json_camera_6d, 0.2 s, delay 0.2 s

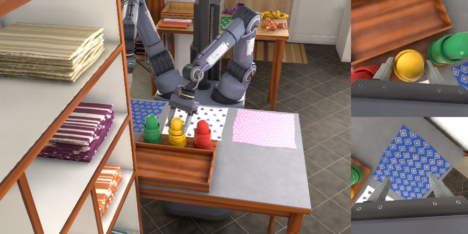R -225 -158 1629, -11 87 49, -47 -48 74, 84. L 6 40 1481, -28 95 15, -80 -32 52, 67. Base. Camera 940, -2 -84 -55
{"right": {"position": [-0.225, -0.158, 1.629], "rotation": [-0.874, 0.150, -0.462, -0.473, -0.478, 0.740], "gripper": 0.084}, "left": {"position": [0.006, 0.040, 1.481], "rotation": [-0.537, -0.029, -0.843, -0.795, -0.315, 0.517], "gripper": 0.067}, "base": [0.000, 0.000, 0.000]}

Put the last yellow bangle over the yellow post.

{"right": {"position": [-0.225, -0.158, 1.629], "rotation": [-0.874, 0.150, -0.462, -0.473, -0.478, 0.740], "gripper": 0.084}, "left": {"position": [0.007, 0.042, 1.483], "rotation": [-0.536, -0.028, -0.844, -0.796, -0.316, 0.516], "gripper": 0.084}, "base": [0.000, 0.000, 0.000]}
